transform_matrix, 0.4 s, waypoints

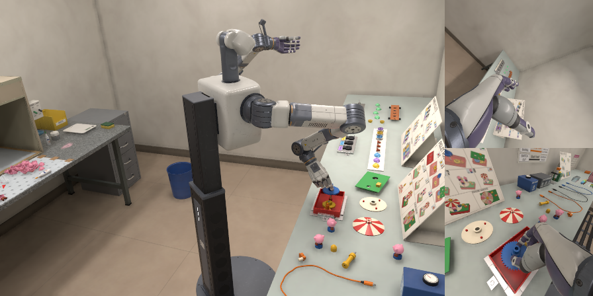R 376 -275 83, 44 -18 -88, -39 -92 -1, 10, tips 15 29 124, 15 63 125, 7 45 62, -10 43 56, -22 42 51. L 540 184 662, 82 -57 3, -54 -76 36, 96, tips 15 12 123, 21 -106 124, 4 -106 125, -13 -107 122, -28 -104 102. Base. Camera -666 -1398 990, 38 82 -42, 89 -45 -8
right matrix: 0.809 -0.386 0.444 0.376 -0.342 -0.922 -0.180 -0.275 0.479 -0.007 -0.878 0.083; gripper: 0.010; thumb: 0.015 0.029 0.124; index: 0.015 0.063 0.125; middle: 0.007 0.045 0.062; ring: -0.010 0.043 0.056; little: -0.022 0.042 0.051
left matrix: 0.182 -0.540 0.821 0.540 0.311 -0.761 -0.569 0.184 0.933 0.359 0.030 0.662; gripper: 0.096; thumb: 0.015 0.012 0.123; index: 0.021 -0.106 0.124; middle: 0.004 -0.106 0.125; ring: -0.013 -0.107 0.122; little: -0.028 -0.104 0.102
base: 0.000 0.000 0.000

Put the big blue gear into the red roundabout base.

right matrix: 0.809 -0.385 0.444 0.376 -0.341 -0.923 -0.179 -0.275 0.479 -0.007 -0.878 0.053; gripper: 0.000; thumb: 0.017 0.039 0.121; index: 0.017 0.053 0.122; ring: -0.010 0.043 0.055; little: -0.021 0.041 0.051
left matrix: 0.182 -0.540 0.822 0.540 0.311 -0.761 -0.569 0.184 0.933 0.359 0.030 0.662
